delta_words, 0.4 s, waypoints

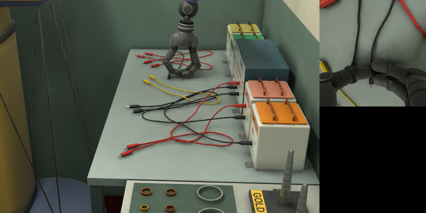R 82 673 1720, -10 99 -9, 98 11 14, 2, tips 0 -15 158, 15 7 160, -15 12 160. Base. Camera 682, 0 43 90, 100 0 0

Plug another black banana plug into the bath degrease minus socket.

R up 10 close 2t500506497i500495497m500494497 B500500500
